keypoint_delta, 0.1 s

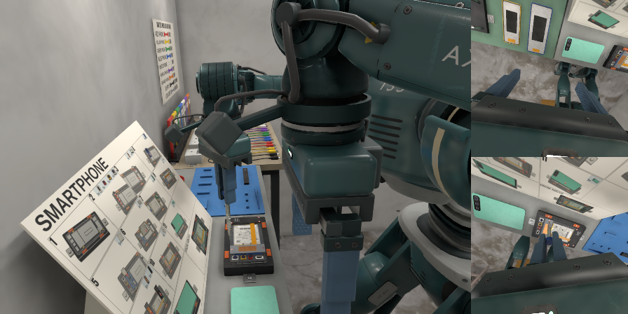R -30 277 542, 1 100 0, -54 1 84, 13. L 65 197 247, 0 100 0, -1 0 100, 110. Base. Camera 1248, -2 35 94, 100 5 0

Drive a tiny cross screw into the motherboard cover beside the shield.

R499504501499500517499500481 L500500500
